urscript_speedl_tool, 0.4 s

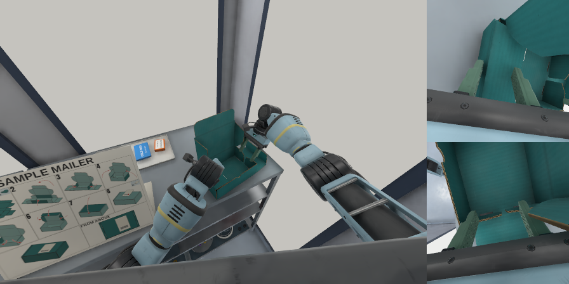R 158 516 491, -34 92 -20, -56 -3 83, 65. L -19 513 370, -1 83 55, 77 -35 54, 46. Base. Head -5 42. Camera 598, 0 67 74, 100 0 0

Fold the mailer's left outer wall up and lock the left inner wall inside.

speedl(in_tool([0.000, 0.001, 0.000, 0.00, 0.00, 0.00]), a=5) # right
rq_move(102) # right
speedl(in_tool([-0.037, 0.004, 0.061, 0.53, 0.27, 0.31]), a=5) # left
rq_move(148) # left
set_base([0.000, 0.000, 0.000])
set_head([0.00, 0.00])
